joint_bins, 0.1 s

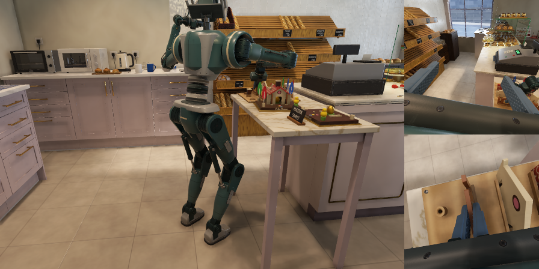R joints 79 23 -91 89 -108 55 15, 536 21 921, 30 41 -87, 81 -59 0, 7. L joints 31 64 41 128 -89 83 1, 363 352 1353, 91 -39 -12, -41 -88 -24, 110. Torso joints 417. Base. Camera -1009 -1085 1226, 64 69 -34, 73 -68 -1

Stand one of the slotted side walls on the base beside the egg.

131 129 130 131 129 131 131 16 128 128 128 128 128 128 128 255 128 128 128 128
